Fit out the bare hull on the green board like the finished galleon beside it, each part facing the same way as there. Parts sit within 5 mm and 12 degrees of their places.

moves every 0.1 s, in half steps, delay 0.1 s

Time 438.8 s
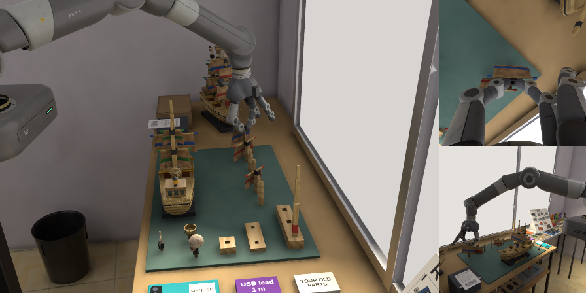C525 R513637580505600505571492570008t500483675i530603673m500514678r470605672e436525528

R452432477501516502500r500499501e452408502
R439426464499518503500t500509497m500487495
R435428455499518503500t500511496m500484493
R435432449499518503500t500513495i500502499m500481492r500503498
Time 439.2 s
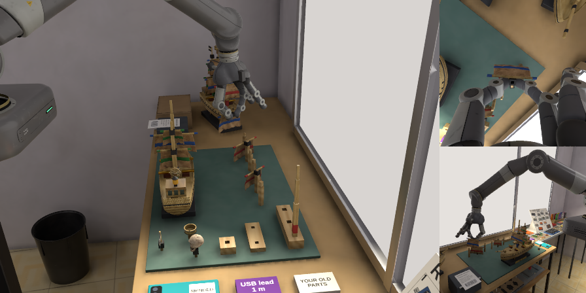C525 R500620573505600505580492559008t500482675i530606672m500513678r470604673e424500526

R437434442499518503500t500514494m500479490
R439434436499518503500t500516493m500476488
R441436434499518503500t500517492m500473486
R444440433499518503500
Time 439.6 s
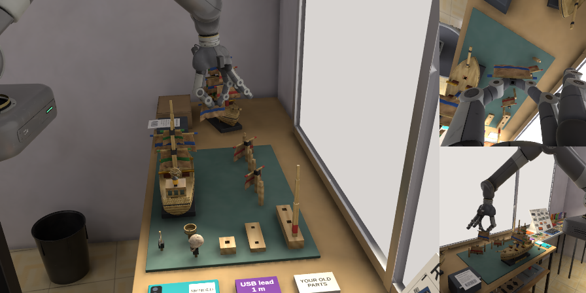C525 R488607562506600505587492549007t500483675i530608671m500513677r470605672e414485520

R446442430497520503500m500473487
R448442425497520503500
R447444423499518503500
R448448419499520503500
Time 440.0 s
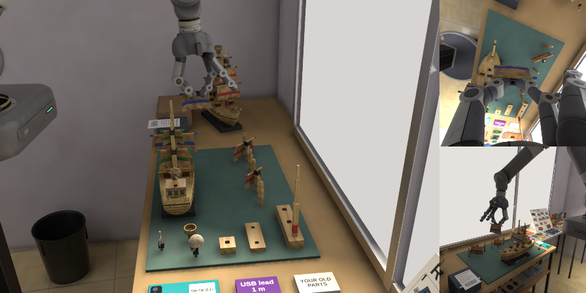C525 R475593544506600505594493534007t500483675i530608670m500513677r470605672e399466505

R450452418499520503500
R452462419499520503500
R458472424499520503500
R472488438499518503500
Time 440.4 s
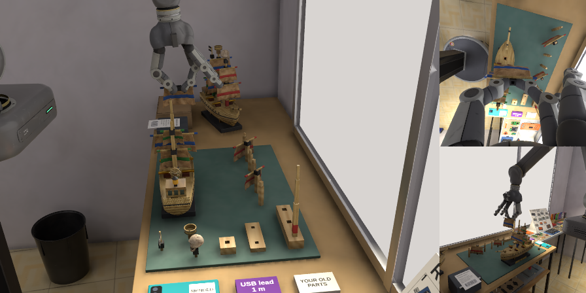C525 R465585528505600505598494521007t500483675i530608670m500513677r470605672e391458493

R485502458496512501500
R495506480496506501500t500514494m500476489
Rt500509497i500499500m500485494
Rt500506498m500488496
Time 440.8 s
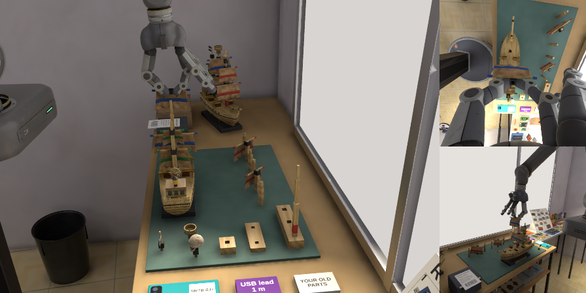C525 R462585521505600504599494513008t500483675i530607671m500514678r470605672e387455486

Ri500498501m500488495
Ri500495503
Rt500507497i500494503
hold
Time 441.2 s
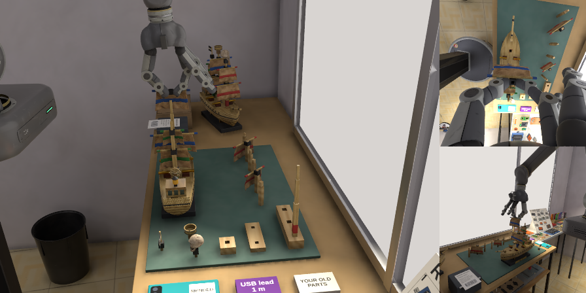C525 R462585521505600503599495513008t500482675i530604672m500514678r470605672e388455487

hold
R500500489i500497501
R500502477i500496502
R500502470
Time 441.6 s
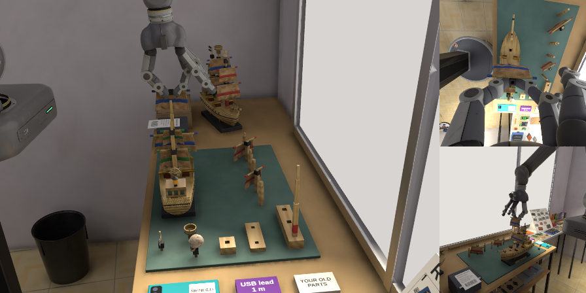C525 R463585518505600503599495513008t500482675i530598675m500514678r470605672e388455486

R501502472i500496501
R501506478
R501510485e500502506
R502510493
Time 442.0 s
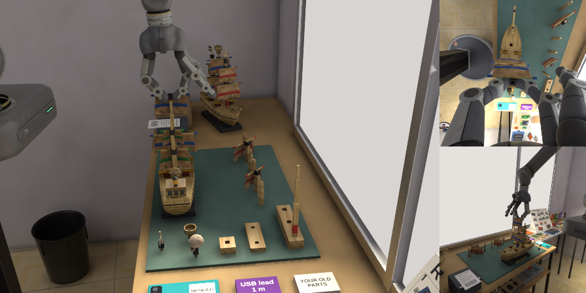C525 R463586514505600503599495513008t500482675i530594676m500514678r470605672e388455484

R499508498
R500506500
hold
hold
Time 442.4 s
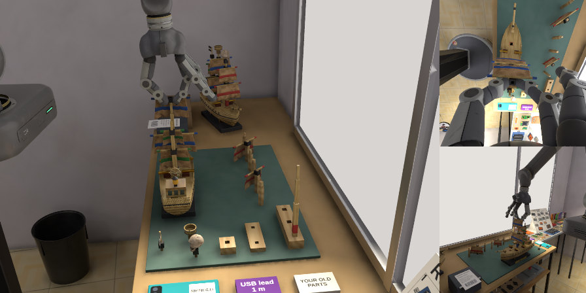C525 R463588513505600503599495513008t500482675i530594676m500514678r470605672e388455486

hold
R500510500
R499520498
R500528500
R500530500
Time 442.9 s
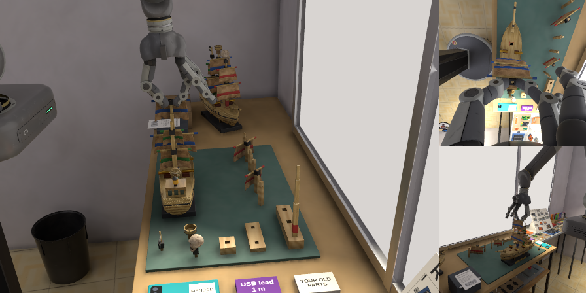C525 R463590513505600503599495513008t500482675i530594676m500514678r470605672e389456487

R499524498
R500514500
R500506500
hold
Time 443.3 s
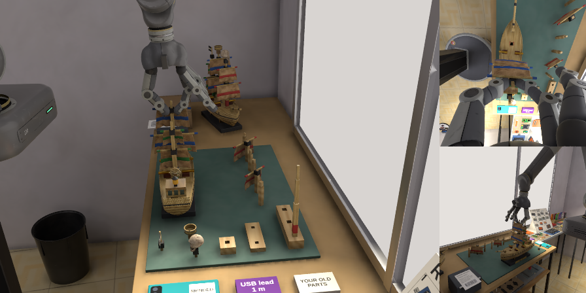C525 R463595513505600503599495513008t500482675i530594676m500514678r470605672e392458490

hold
Rt500506498m500491497
Rt500502499m500497499r500501500
Rt500499500m500501500
Rt500498500m500502500
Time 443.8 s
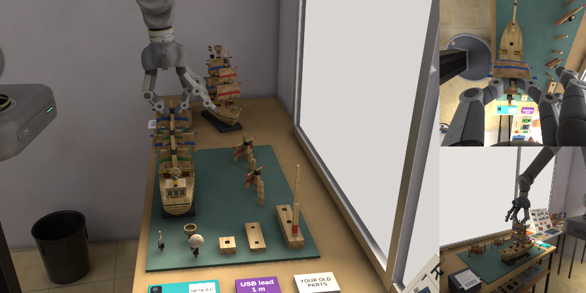C525 R463595513505600503599495513010t500482675i530594676m500514678r470605672e392457490

Rt500496500m500503500r500500501
Rt500495500m500504500r500498502
Rt500494500i500514493m500506499r500509494
Rt500498501i500517491m500505500r500514490
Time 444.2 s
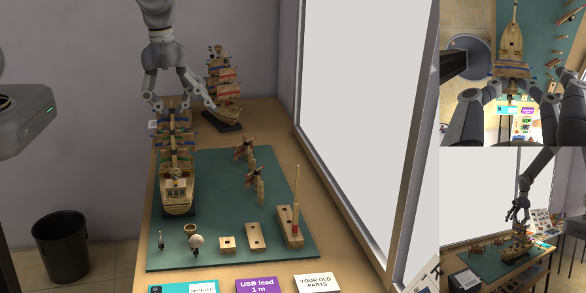C525 R463595513505600503599495513016t500478675i530594676m500517678r470605672e392457490

Rt500499500i500521488r500512491
Ri500515490r500507495
Ri500512491r500507494
Ri500509493r500507494
